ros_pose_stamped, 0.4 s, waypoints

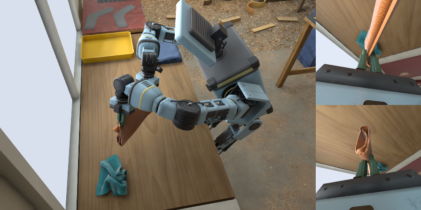R 487 45 237, 15 26 -95, -73 67 7, 9. L 631 191 240, 19 29 -94, -74 67 6, 10. Base. Camera 602 941 1198, -13 -65 -75, -98 20 0
right_pose: {position: {x: 0.4867, y: 0.0447, z: 0.2374}, orientation: {x: -0.393, y: 0.907, z: 0.092, w: 0.121}}
right_gripper: {position: 0.0088}
left_pose: {position: {x: 0.6307, y: 0.1913, z: 0.2397}, orientation: {x: -0.393, y: 0.903, z: 0.096, w: 0.146}}
left_gripper: {position: 0.0100}
base: {forward: 0.0000, left: 0.0000, turn_left: 0.000}

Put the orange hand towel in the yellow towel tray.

right_pose: {position: {x: 0.5056, y: 0.1477, z: 0.2369}, orientation: {x: -0.162, y: 0.975, z: 0.077, w: 0.134}}
right_gripper: {position: 0.0041}
left_pose: {position: {x: 0.7063, y: 0.2129, z: 0.2406}, orientation: {x: -0.159, y: 0.970, z: 0.077, w: 0.170}}
left_gripper: {position: 0.0066}
